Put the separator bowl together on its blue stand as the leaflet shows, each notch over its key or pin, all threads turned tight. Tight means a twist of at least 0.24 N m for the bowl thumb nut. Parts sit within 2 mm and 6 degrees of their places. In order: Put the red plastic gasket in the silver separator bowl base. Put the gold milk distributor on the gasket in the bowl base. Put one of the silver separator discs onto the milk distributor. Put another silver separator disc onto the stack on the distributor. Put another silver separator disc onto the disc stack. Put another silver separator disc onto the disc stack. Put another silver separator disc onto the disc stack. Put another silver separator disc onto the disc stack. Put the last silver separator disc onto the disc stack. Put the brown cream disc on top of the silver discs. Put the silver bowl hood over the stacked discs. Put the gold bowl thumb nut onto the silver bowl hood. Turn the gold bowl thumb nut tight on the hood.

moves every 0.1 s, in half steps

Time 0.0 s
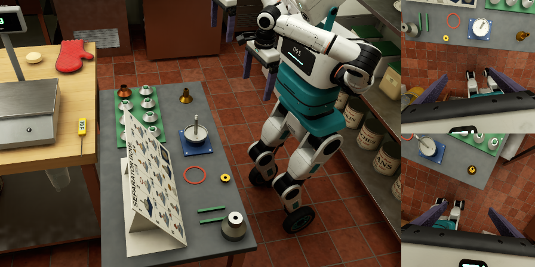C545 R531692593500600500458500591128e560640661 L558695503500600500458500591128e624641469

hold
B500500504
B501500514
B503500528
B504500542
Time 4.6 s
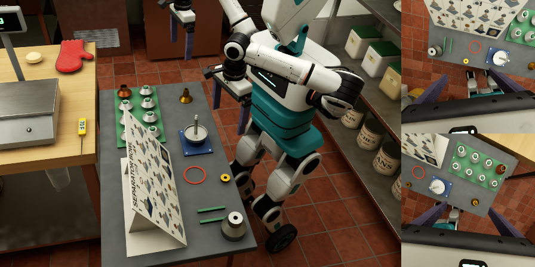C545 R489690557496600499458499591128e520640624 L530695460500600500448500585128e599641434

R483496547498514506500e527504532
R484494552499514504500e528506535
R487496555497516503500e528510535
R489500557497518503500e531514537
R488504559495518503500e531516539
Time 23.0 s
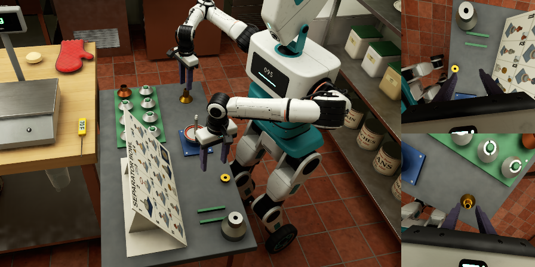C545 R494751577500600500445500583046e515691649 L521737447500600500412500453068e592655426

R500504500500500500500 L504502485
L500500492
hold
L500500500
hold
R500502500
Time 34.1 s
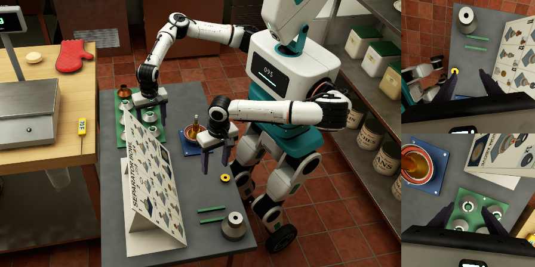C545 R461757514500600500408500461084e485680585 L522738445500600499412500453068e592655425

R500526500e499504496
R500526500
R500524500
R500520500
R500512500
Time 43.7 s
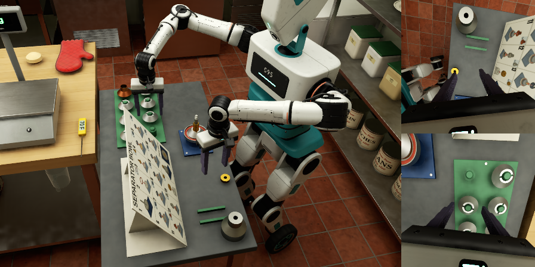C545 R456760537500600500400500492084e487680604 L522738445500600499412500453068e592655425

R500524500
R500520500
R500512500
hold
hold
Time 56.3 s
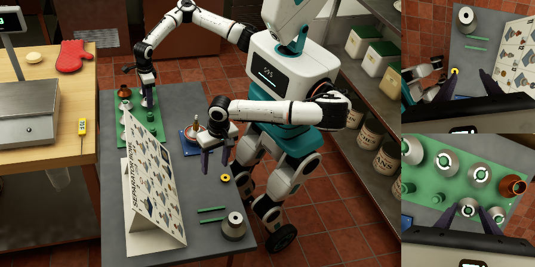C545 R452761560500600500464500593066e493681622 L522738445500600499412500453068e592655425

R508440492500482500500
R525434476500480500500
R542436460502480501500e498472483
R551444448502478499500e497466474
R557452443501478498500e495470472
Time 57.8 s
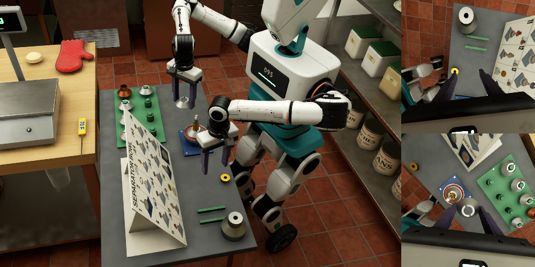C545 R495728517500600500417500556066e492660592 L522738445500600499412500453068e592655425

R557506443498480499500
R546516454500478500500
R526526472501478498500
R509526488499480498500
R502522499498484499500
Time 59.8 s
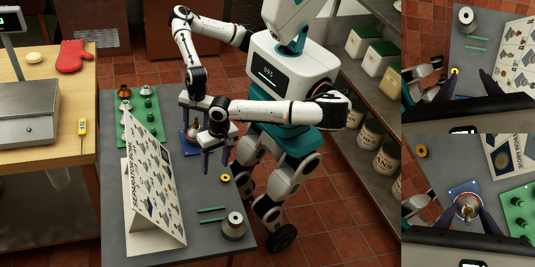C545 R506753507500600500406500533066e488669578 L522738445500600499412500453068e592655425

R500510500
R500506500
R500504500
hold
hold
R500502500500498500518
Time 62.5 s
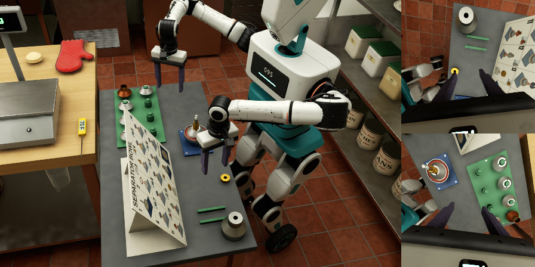C545 R477728545501600499405501531084e494670618 L522738445500600500412500453068e593655425

R438522585
R438526585502498501500
R438530585
R438534583
R439542579
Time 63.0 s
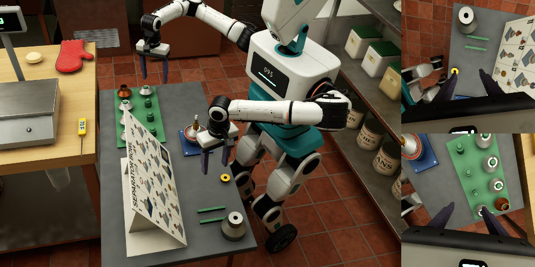C545 R459736568501600500405501530084e499679631 L522738445500600500412500453068e593655425

R442548577e514520525
R451552567
R462550548
R478546529501498502500
R490536514
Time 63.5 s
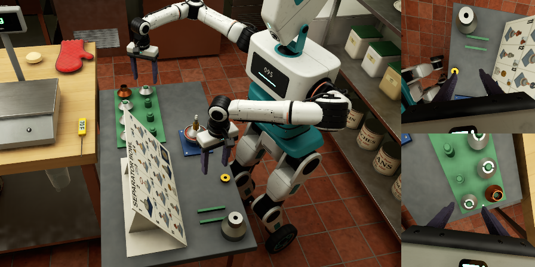C545 R448750584501600500404501529084e501685635 L522738445500600499412500453068e593655425

R497526503
R500518500
R498510499
R500506500
hold
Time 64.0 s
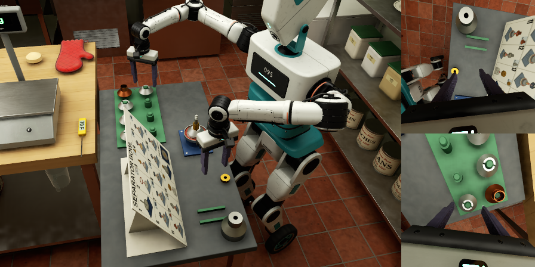C545 R447754584500600500404500529084e501686636 L522738445500600499412500453068e592655425

hold
hold
R501512498
R501522496
R501526496
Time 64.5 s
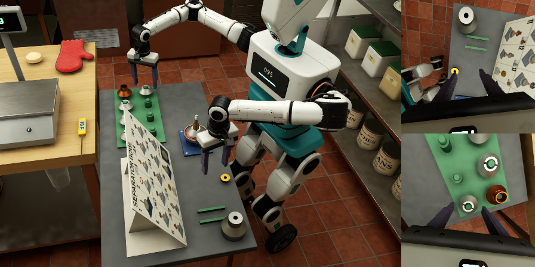C545 R447757584500600500404500529084e501686636 L522738445500600499412500453068e592655425

R501526498
R502528501
R500526500
R500520500
R500510500
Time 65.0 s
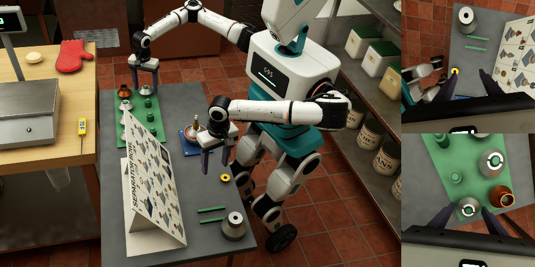C545 R447764584500600500404500529084e501688635 L522738445500600499412500453068e592655425

R500504500
hold
hold
R500500500500500500460
R500500500500500500460
R500500500500500500460
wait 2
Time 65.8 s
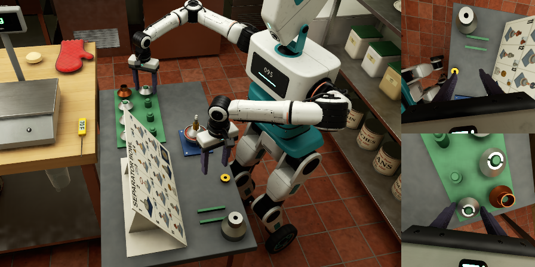C545 R447764584500600500404500529067e501688635 L522738445500600499412500453068e592655425

R500500500500500500460
R500500500500500500490
R500500500500500500490
R500500500500500500490
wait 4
R500488500
R500474500
R503454497500508500500
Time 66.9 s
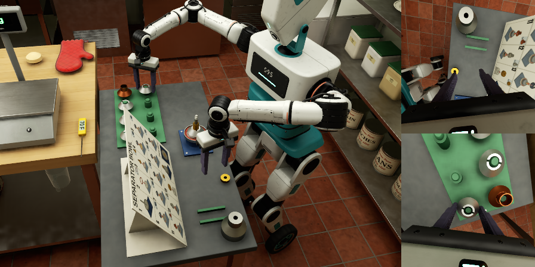C545 R447761584500600500404500529067e501688636 L522738445500600499412500453068e592655425

R507440489500514500500e504480501
R522432471501516498500e496474491
R539430448501518498500e493474486
R549436433500518500500e491472481
R555444426500518500500
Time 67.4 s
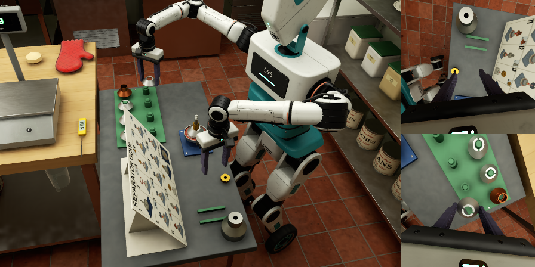C545 R455744573499600500410499544067e500681633 L522738445500600499412500453068e592655425

R558454423501518498500
R559460421499516498500
R561464419499516498500
R562466417499518498500e482466452
R562470417498518499500e484460444
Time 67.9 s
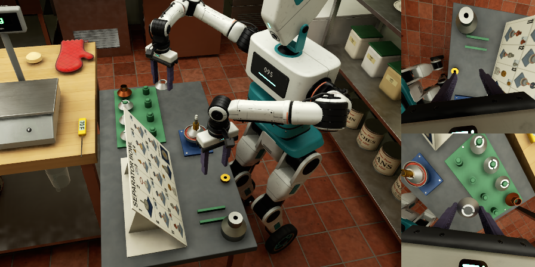C545 R472732551500600500419500559067e495673622 L522738445500600499412500453068e592655425

R562472417498518499500e487460441
R562476417499518498500e487464434
R562480415499518498500e488466428
R563484413500516500500e493464426
R565488414500516500500e497468420
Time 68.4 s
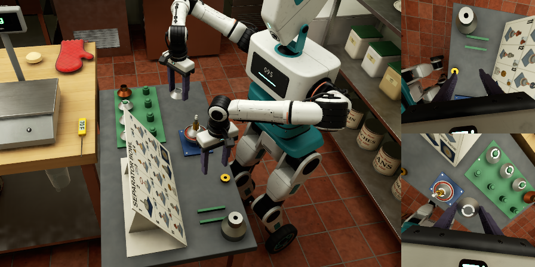C545 R489726528500600501430499571067e492662603 L521738445500600499412500453068e592655425

R565496414498518499500e501472419
R562506417498518499500e503478420
R549518433498518499500e504488433
R536528450498518499500
R520532472498518499500
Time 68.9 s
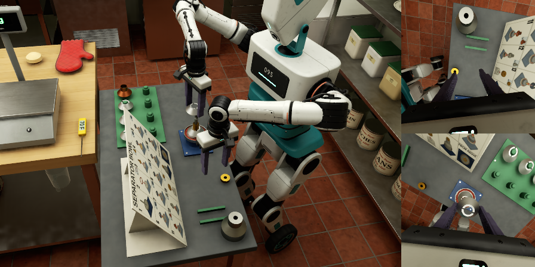C545 R505729508500600501443499582067e493657582 L522738445500600499412500453068e592655425

R507530489498516499500
R502522499498514499500
R500514500500510500500
R499508502500506500500
hold
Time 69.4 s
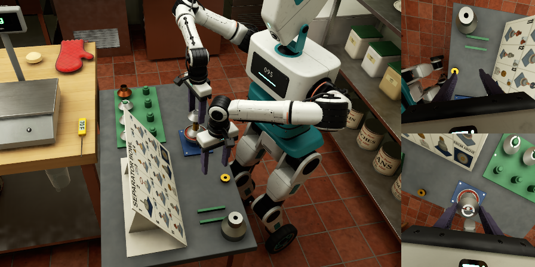C545 R506734507500600500453500588067e493659580 L522738445500600499412500453068e592655425

hold
R500500500
hold
hold
R500516500
R500532500
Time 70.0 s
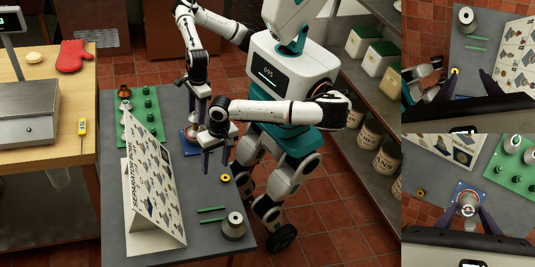C545 R506737507500600500454500589067e492659580 L522738445500600499412500453068e593655425

R501540498
R501542498e496512493
R500542500500498500500e495512495
R500540500e493516494
R500536500e493514494
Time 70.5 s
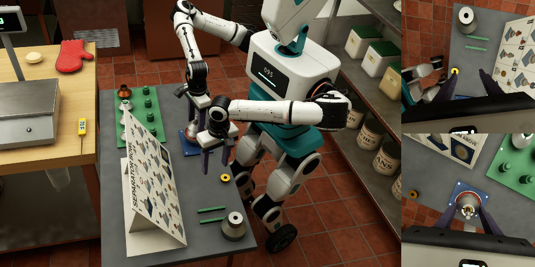C545 R506748507500600500453500588067e491663578 L522738445500600499412500453068e593655425

R500530500
R500522500
R500518500
R500512500
R500506500
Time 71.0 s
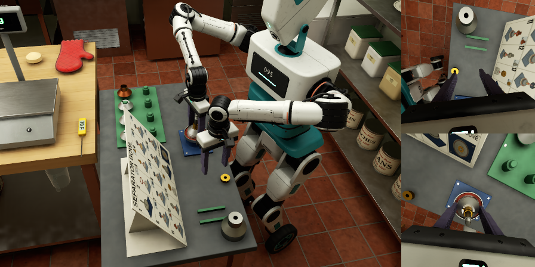C545 R506753507500600500453500588067e490666577 L522738445500600499412500453068e592655425

hold
hold
R500500500500500500518
hold
hold
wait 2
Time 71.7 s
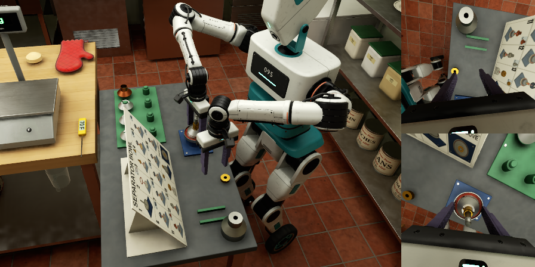C545 R506754507500600500453500588085e490666577 L522738445500600499412500453068e592655425

hold
R500498500
R500488500
R500476500
R498456499500502500500
R498438499
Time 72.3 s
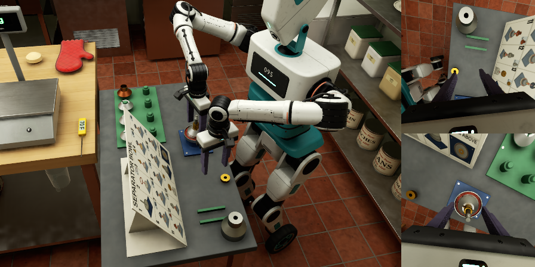C545 R506748507500600500453500588085e490664578 L522738445500600499412500453068e592655425

R498416501500502500500e517462513
R491406504500504500500e519460515
R458424511500504500500e508480523
R424456521e498500529
R405486530501502498500e492514531
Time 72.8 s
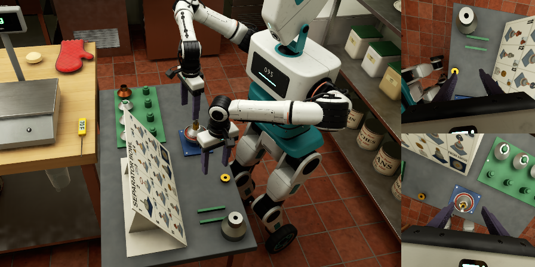C545 R497728509500600499455501589085e493658584 L522738445500600499412500453068e593655425

R399504535500504500500
R400514533
R401520529501504502500
R401528523
R398532516
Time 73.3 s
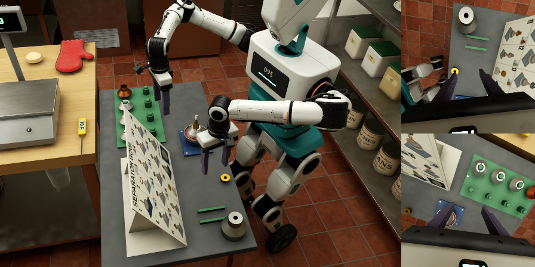C545 R469732517501600500458501591085e489665590 L522738445500600499412500453068e592655425

R401536506500504500500e489526470
R402540494e492526452
R406546479
R416550467501502504500
R433548463501504504500
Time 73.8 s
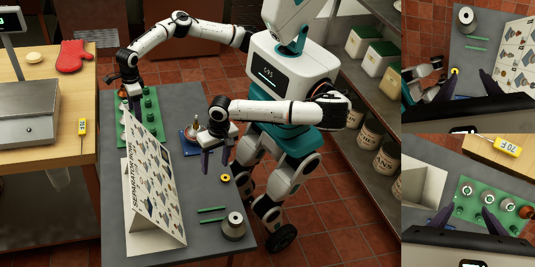C545 R443743515502600500460501592085e487675574 L522738445500600499412500453068e593655425

R454544465499504504500
R474538474
R490532485499502502500
R496522493499504502500
R499514496
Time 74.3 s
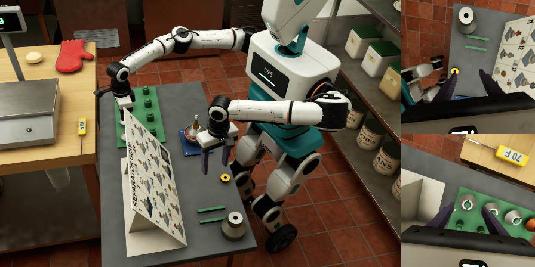C545 R436753509501600500463500593085e488684563 L522738445500600499412500453068e593655425

R501506498
hold
R498502499
hold
hold
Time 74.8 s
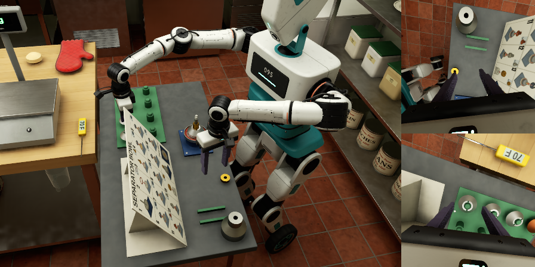C545 R436754509500600500464500593085e488684563 L522738445500600499412500453068e593655425

hold
R502510499
R502522499
R500528500
R500528500
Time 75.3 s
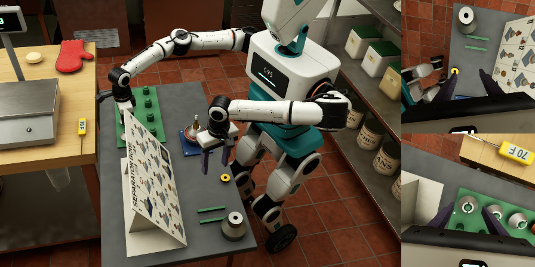C545 R436759509500600500464500593085e488686563 L522738445500600499412500453068e593655425

R500526500
R500526500
R500520500
R500510500e499500496
R500504500e501496498
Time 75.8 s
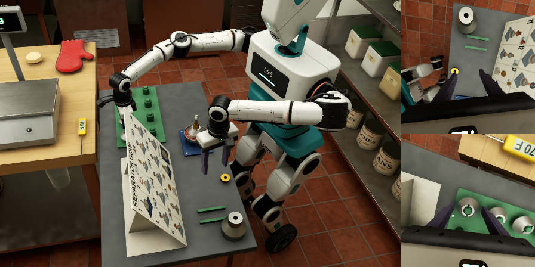C545 R436764509500600500464500593085e488689563 L522738445500600499412500453068e593655425

Re501494498
hold
R501500498500500500460
R501500498500500500460
R500500500500500500460
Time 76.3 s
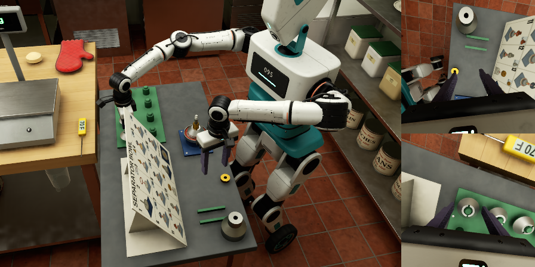C545 R436764509500600500464500593085e488688563 L522738445500600499412500453068e592655425

hold
R500500500500502500460
R500500500500502500490
R500500500500500500490
R500500500500498500490
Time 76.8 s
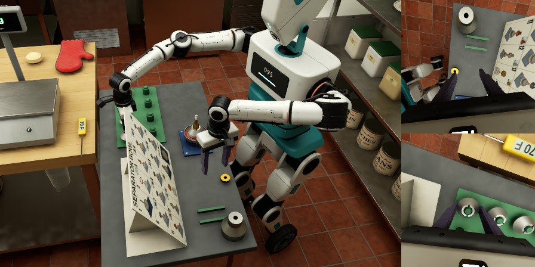C545 R436764509500600500464500593067e488688563 L522738445500600499412500453068e592655425

hold
hold
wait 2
R500488500
R502474501
R505456505500492500500
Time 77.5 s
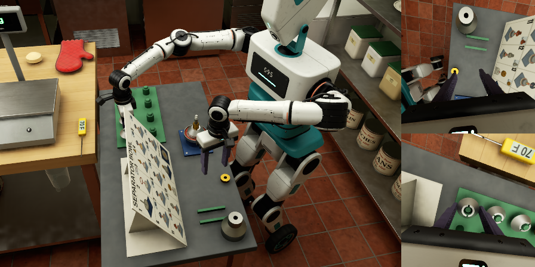C545 R437760509500600500463500593067e488686563 L522738445500600499412500453068e592655425

R509444511500482500500
R523442521500474500500
R544448530500468500500
R555454534501466498500
R561458527501466498500
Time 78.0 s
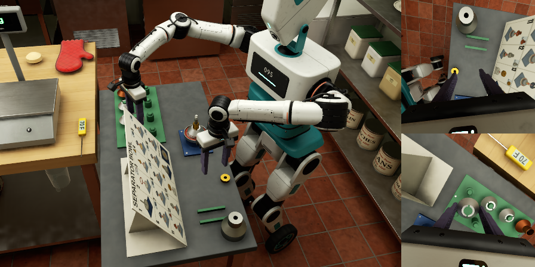C545 R447746516499600500439500579067e486676578 L522738445500600500412500453068e593655425

R566460518501468498500e505466549
R569462512501468498500e508468539
R573466505501466498500e507476529
R573468497501466498500e507480521
R572470493501466498500
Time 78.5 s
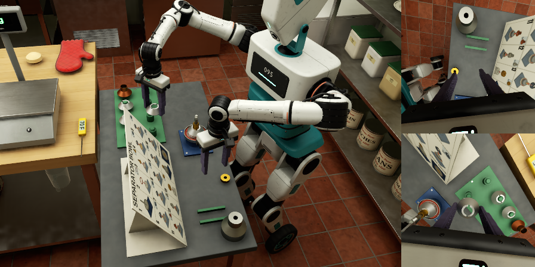C545 R466736518499600499417500556067e488668589 L522738445500600500412500453068e592655425

R573474489501466498500
R573476482501466498500
R572476478501466498500
R573480476501466498500
R575484477501468498500e508482479
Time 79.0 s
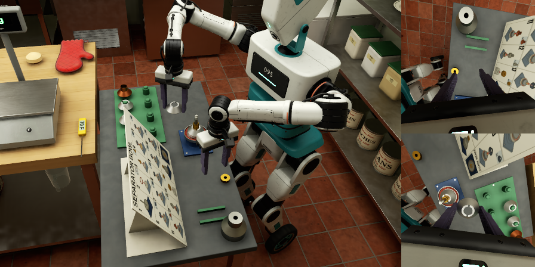C545 R486730512500600500403500526067e490665588 L522738445500600499412500453068e592655425

R575488475501468498500e509480475
R573492474500466500500
R568502479500466500500
R560512483501468498500
R538522490499470498500
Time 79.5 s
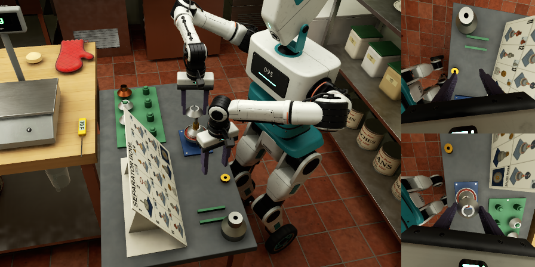C545 R505730507500600500400500494067e491662581 L522738445500600499412500453068e592655425

R516526494499474498500
R504522499500480500500
R500514500500488500500
R500506500
R500504500500498500500
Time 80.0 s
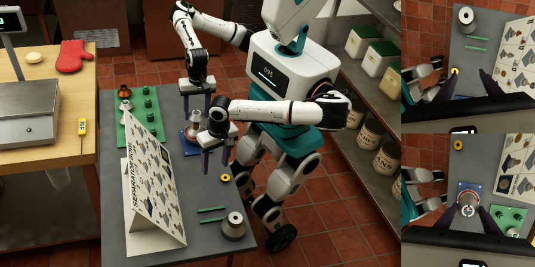C545 R506734507501600500402501481067e490665580 L522738445500600499412500453068e592655425

hold
hold
hold
R500514500
R500530500
R500538500e497510497
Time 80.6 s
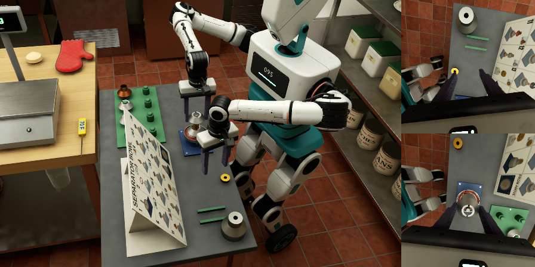C545 R506738507500600500402500481067e489667580 L522738445500600499412500453068e592655425

R500538500
R500538500
R500538500
R498534499
R500530500
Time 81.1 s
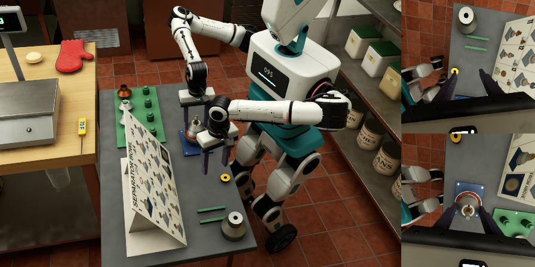C545 R506748507500600500402501481067e488671579 L522738445500600499412500453068e593655425

R500522500
R502516501
R500512500
hold
R500502500
